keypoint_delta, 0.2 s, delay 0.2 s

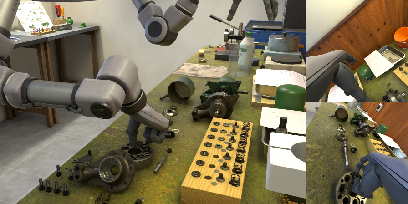R -23 376 677, -15 99 2, 83 12 54, 2, tips 15 36 109, 22 62 110, 5 45 63, -12 43 56, -28 40 52. L 285 84 920, 0 100 0, -93 0 37, 96, tips 15 12 123, 26 -105 124, 5 -106 125, -16 -106 122, -40 -102 103. Base. Camera 405, 0 35 94, 100 0 0

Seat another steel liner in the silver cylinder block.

R489503492523503516516498511t503513493i499488493m500500501r500500500l500500500 L500500500 B500500500
